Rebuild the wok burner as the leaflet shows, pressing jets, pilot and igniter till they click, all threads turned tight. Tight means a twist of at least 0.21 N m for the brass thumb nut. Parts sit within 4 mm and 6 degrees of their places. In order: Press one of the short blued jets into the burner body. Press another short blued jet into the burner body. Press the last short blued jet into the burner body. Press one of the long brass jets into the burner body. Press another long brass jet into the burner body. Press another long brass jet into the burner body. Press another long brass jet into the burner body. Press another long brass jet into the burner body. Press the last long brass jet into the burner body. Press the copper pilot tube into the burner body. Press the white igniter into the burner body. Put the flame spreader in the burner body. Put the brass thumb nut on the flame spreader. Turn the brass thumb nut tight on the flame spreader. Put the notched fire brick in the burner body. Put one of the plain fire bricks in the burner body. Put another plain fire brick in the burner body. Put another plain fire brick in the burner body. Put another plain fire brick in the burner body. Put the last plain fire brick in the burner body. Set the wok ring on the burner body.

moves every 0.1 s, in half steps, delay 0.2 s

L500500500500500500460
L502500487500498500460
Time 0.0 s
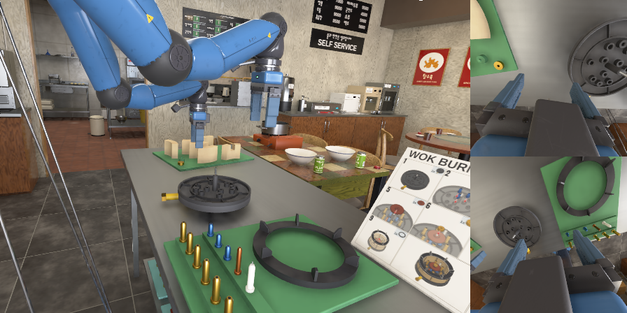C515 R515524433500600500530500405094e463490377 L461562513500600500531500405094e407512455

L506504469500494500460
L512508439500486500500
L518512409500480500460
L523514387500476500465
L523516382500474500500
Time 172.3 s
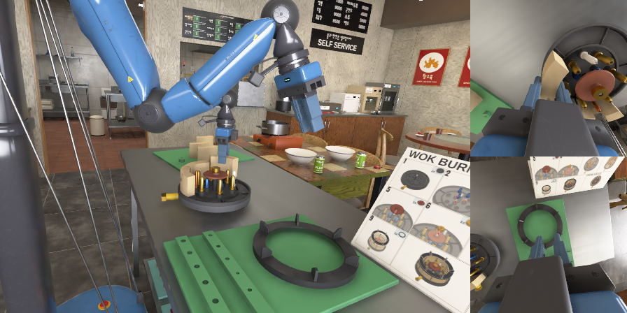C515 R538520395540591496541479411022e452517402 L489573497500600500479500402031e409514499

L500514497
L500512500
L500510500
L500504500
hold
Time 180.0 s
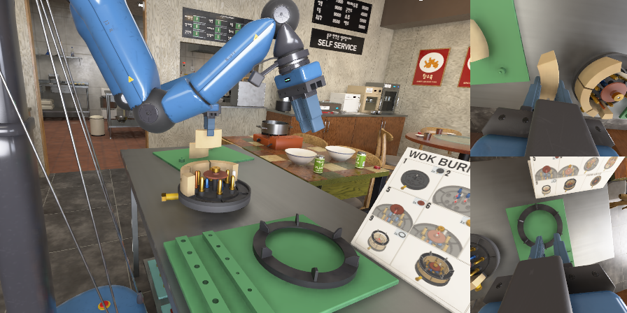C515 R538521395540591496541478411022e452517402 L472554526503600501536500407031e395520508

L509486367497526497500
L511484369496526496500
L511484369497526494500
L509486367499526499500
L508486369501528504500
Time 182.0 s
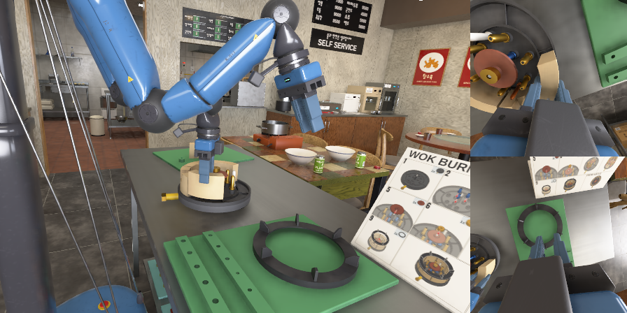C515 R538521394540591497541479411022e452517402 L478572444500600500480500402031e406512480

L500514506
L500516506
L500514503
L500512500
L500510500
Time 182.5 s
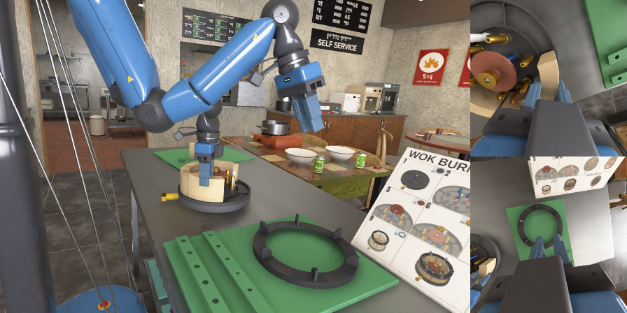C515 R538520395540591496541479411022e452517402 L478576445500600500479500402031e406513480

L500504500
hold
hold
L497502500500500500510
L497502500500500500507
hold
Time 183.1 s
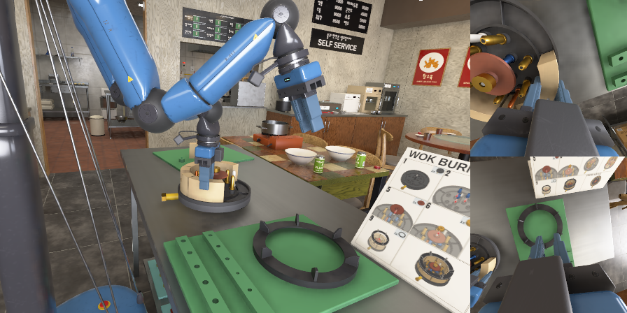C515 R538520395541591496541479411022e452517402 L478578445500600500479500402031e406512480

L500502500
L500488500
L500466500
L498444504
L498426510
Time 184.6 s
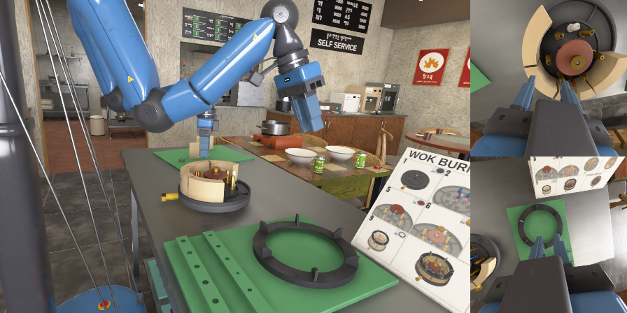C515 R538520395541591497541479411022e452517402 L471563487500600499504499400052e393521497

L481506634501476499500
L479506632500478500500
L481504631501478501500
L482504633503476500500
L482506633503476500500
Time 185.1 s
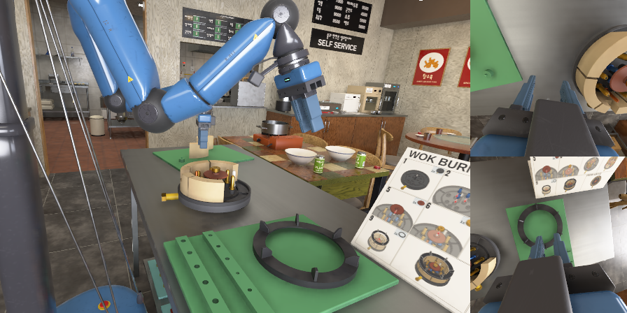C515 R538520395541591497541479411022e452517402 L465565523500600498525498403052e389522507

L482506633503478500500
L482506633501478501500
L482510633501476501500
L482516630501478499500
L484526625501478499500
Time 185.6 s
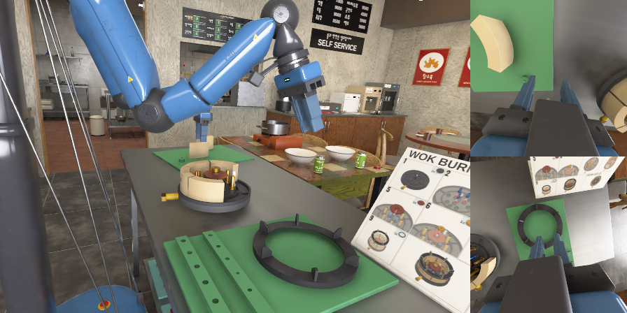C515 R538520395541591497541479411022e452517402 L460567562500600499547499412052e394518522

L486532601503482500500
L490536565503490500500
L496528531503494500500
L500512511
L500502500
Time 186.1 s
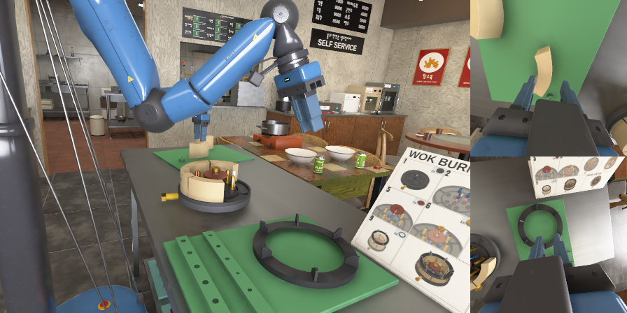C515 R538520395541591496541478411022e452517402 L455574587500600499560499420052e397513533

hold
hold
L500512500
L500526500
L499530499499502501500
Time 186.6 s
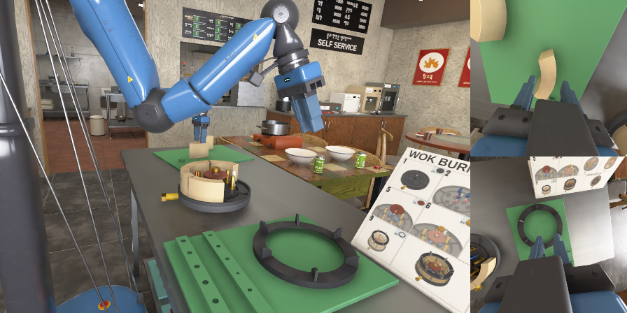C515 R538520395541591497541479411022e452517402 L455576588500600500561500421052e397513533

L499528499500502500460
L499518499500500500460
L499510499500500500460
hold
L499500499500500500460
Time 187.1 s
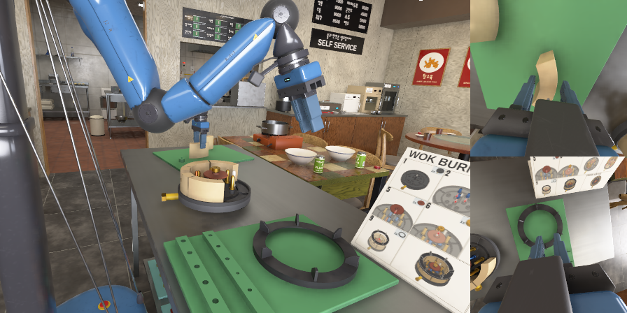C515 R538520395540591496541479411022e452517402 L455583588500600500561500420052e398513534

L499500499500500500465
L499500499
hold
hold
L499478499
L500452494
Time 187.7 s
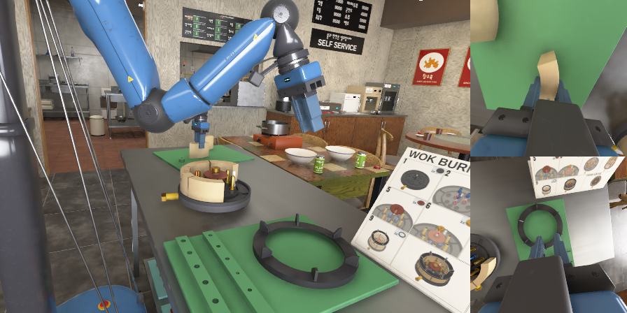C515 R538520395540591496541478411022e452517402 L455583588500600500560500420031e398512534

L511418476
L520400448500498500500
L529410417500496500500
L535432395500496500500
L540452382500496500500
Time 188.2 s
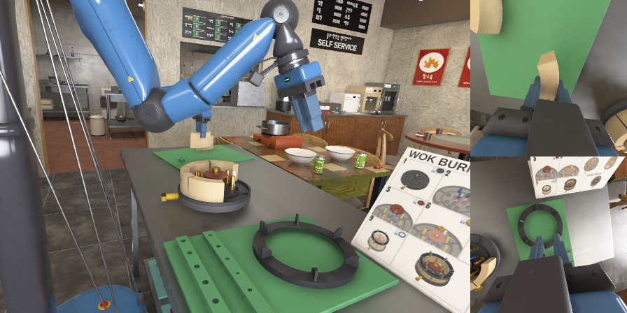C515 R538520395540591496541478411022e452517402 L458566580500600500561500421031e397514530

L543466377500494500500
L543476377499494499500
L542482375499496499500
L542482375500496500500
L543482374500494500500
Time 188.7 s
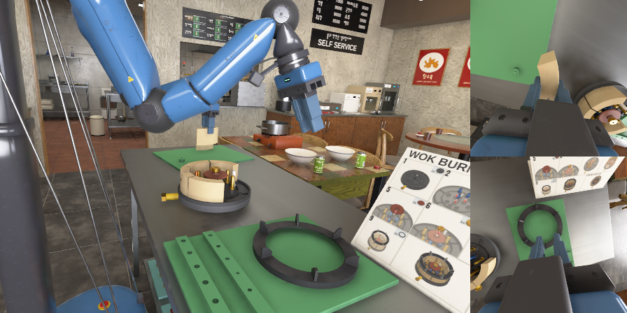C515 R538521395540591496541478411022e452517402 L469556548500600500565500424031e398517518

L544482372
L544482372497496500500
L543484374497494500500
L543482374499494499500
L543482374500496500500
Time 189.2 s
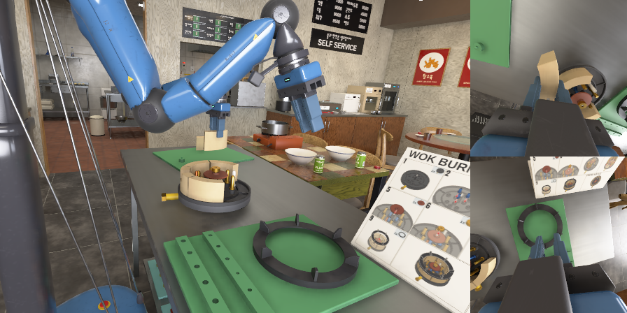C515 R538520395540591496541478411022e452517402 L481552514499600500568500427031e404516507

L543482374500496500500
L544482372499494499500
L544482372499494499500
L543482374499496499500
L541488378500496497500
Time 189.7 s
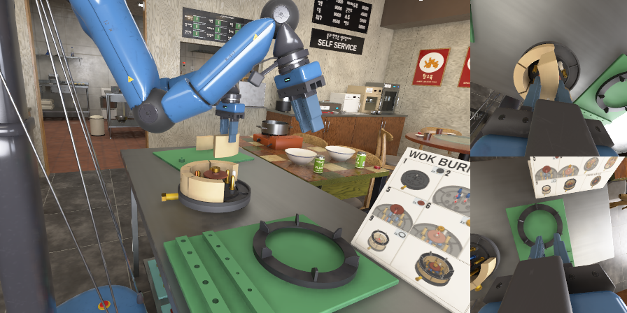C515 R538520395540591496541478411022e452517402 L494549476499600500572500431031e418507491

L535510398499496499500
L526540423
L515578458500498500500
L505600485
L500586497
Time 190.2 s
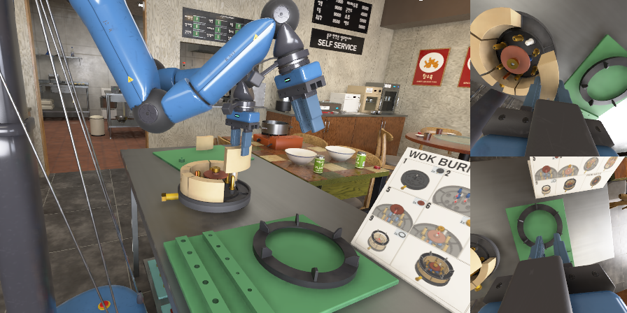C515 R538521394540591496541479411022e452517402 L502555453499600500574500432031e426497480

L501556499
L503526500
L500506500
hold
hold
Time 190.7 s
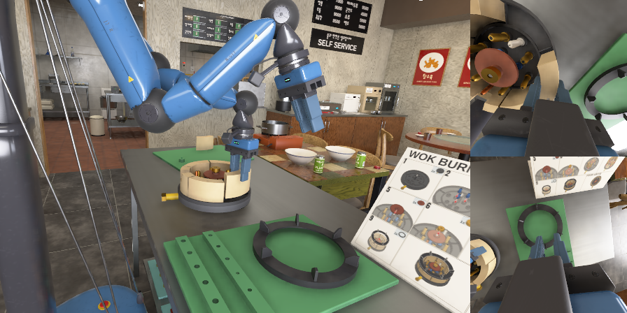C515 R538521395540591496541478411022e452517402 L503572452500600500574500433031e430492478

L498506504499498499500
L496516507
L497518506
L499514501
L500512500
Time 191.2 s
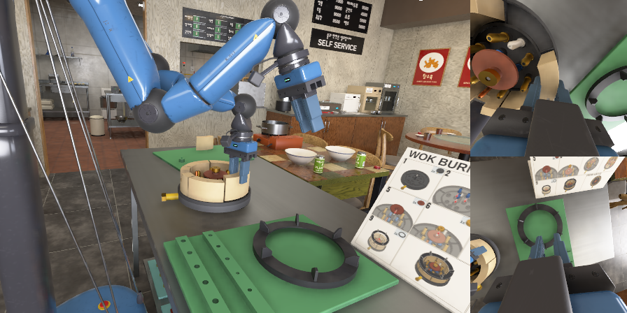C515 R538521395540591496541479411022e452517402 L502575453500600499575499433031e429493478

L499510499
L499504499
L500498500
hold
hold
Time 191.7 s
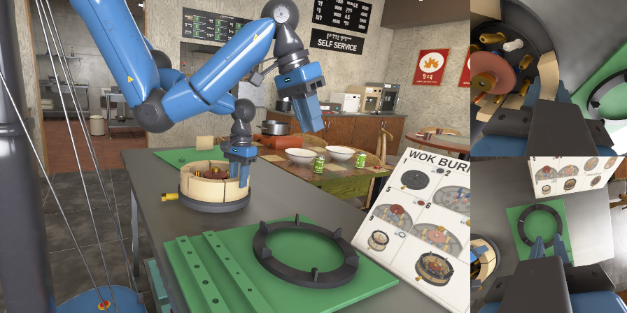C515 R538520395540591497541479411022e452517402 L502578453500600499575500433031e431491478

L500500500500500500510
L500500500500500500507
hold
hold
hold
hold
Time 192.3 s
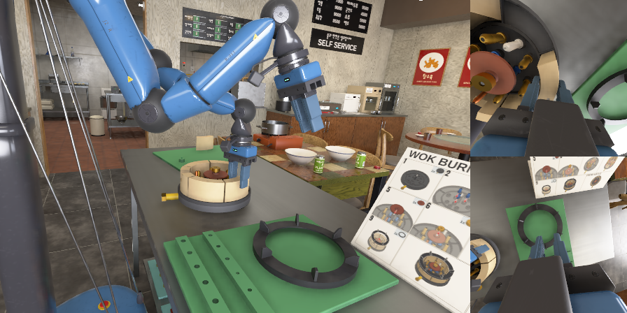C515 R538520395541591497541479411022e452517402 L502578453500600499575500433041e432490478

L500488500
L500466500
L497442506
L494426514
L488432539500502500514
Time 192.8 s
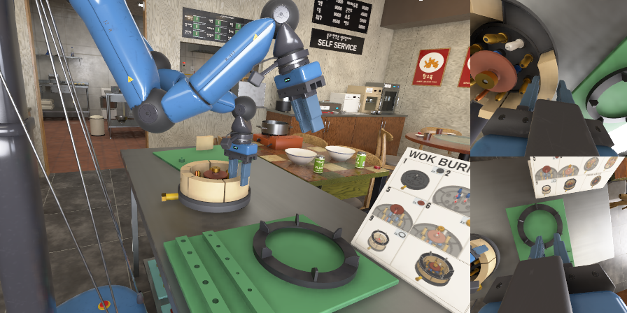C515 R538521395540591497541479411022e452517402 L503575453500600499575499433038e430493478

L478458576501504501500
L472480607501504501500
L468486624500506500500
L467488631500508500500
L465488632501506501500
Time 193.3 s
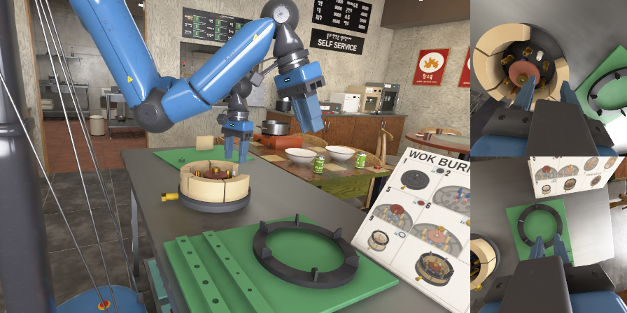C515 R538521394540591497541479411022e452517402 L498560468501600500573499432052e420505487

L464488631501506501500
L464488631501508501500
L465488632501508501500
L467488631501506501500
L467488631501506501500
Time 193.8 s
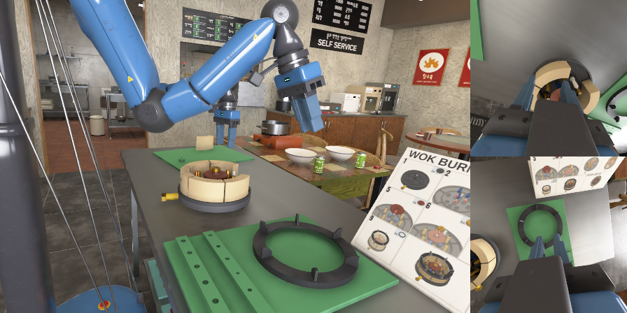C515 R538520395541591497541479411022e452517402 L488557507501600499568499426052e408514505

L465488632501506501500
L465488632501506501500
L465486632503508500500
L467486631503508500500
L465488629501506501500
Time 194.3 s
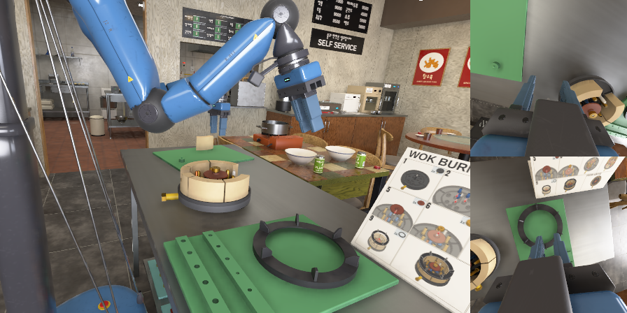C515 R538520395541591497541479411022e452517402 L478553542500600499563499422052e405514518

L467486631500506500500
L467486631500506500500
L467486631501506501500
L465486629503506500500
L467486628501508499500
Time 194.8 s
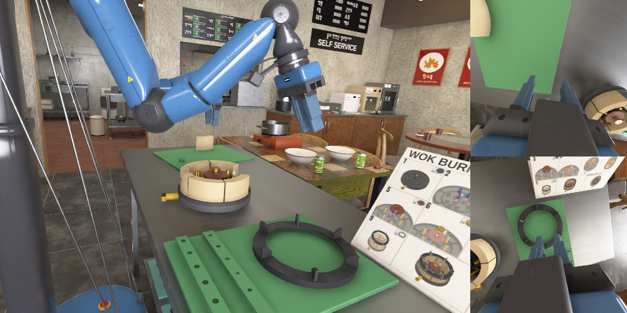C515 R538520395541591497541479411022e452517402 L469550578500600499558499418052e406508534

L467486628501508499500
L467486628503506500500
L468486626501506501500
L473486608
L481488579501504499500
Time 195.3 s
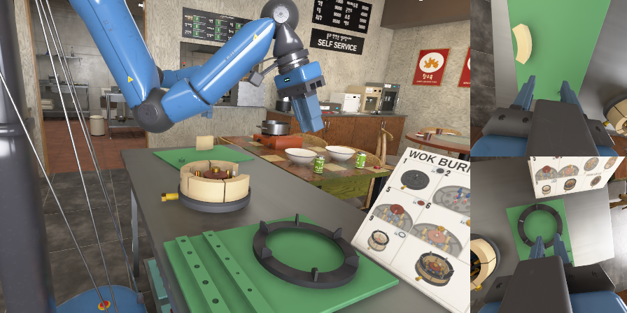C515 R538520395541591497541479411022e452517402 L460547610500600499553499415052e407497551

L490494545
L497496517
hold
hold
L500500500
